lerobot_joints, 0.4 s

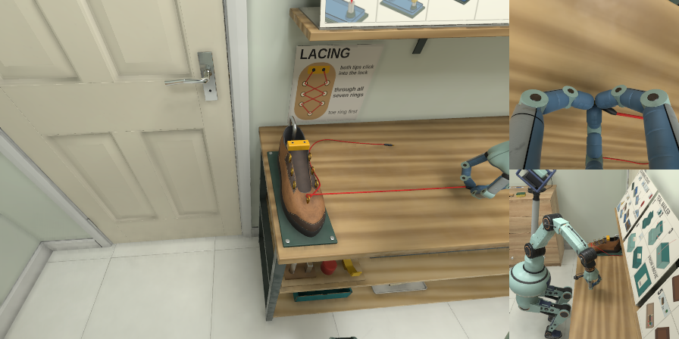R joints 49 25 76 18 75 -133, 404 -372 862, 6 13 -99, 19 97 14, 4, tips 0 -9 132, 9 5 132, -9 5 132. Torso joints 60. Base. Head -5 46. Camera 92 203 1305, 70 -6 -72, -8 -100 0
{"j1.pos": 49.1, "j2.pos": 24.5, "j3.pos": 75.6, "j4.pos": 18.3, "j5.pos": 75.4, "j6.pos": -132.6, "grip.pos": 3, "thumb_x.pos": 0.0, "thumb_y.pos": -9.4, "thumb_z.pos": 131.8, "index_x.pos": 9.4, "index_y.pos": 5.0, "index_z.pos": 132.3, "middle_x.pos": -8.9, "middle_y.pos": 5.3, "middle_z.pos": 132.3, "t1.pos": 60.2, "forward.pos": 0.0, "left.pos": 0.0, "turn_left.pos": 0.0, "pan.pos": -4.7, "tilt.pos": 45.8}

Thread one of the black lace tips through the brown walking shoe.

{"j1.pos": 51.6, "j2.pos": 37.3, "j3.pos": 58.0, "j4.pos": 15.3, "j5.pos": 82.2, "j6.pos": -143.7, "grip.pos": 0, "thumb_x.pos": 0.0, "thumb_y.pos": -8.1, "thumb_z.pos": 130.5, "index_x.pos": 4.3, "index_y.pos": 3.7, "index_z.pos": 129.0, "middle_x.pos": -4.1, "middle_y.pos": 4.1, "middle_z.pos": 130.1, "t1.pos": 60.2, "forward.pos": 0.0, "left.pos": -0.2, "turn_left.pos": 0.0, "pan.pos": -4.9, "tilt.pos": 45.8}
